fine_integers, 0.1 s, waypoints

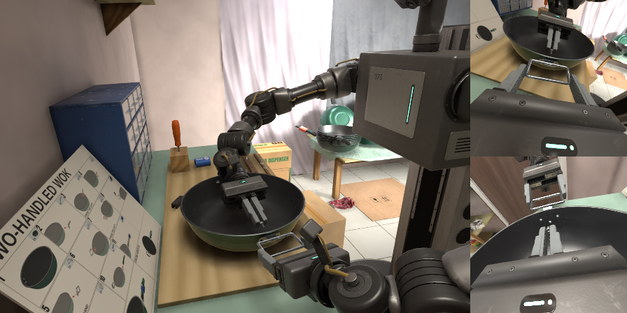R 561 171 90, -18 93 -32, 98 19 0, 7. L 541 291 98, 18 -94 -29, -98 -19 0, 85. Base. Camera 701 727 475, -15 -92 -36, -98 18 -5
56140,17064,8976,-12762,-15460,-9153,737,54142,29068,9758,15841,-13087,11703,8472,0,0,0

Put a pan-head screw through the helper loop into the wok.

54621,18880,8987,-11526,-15775,-8649,0,54120,29061,9705,15988,-13047,11567,7483,1,0,3
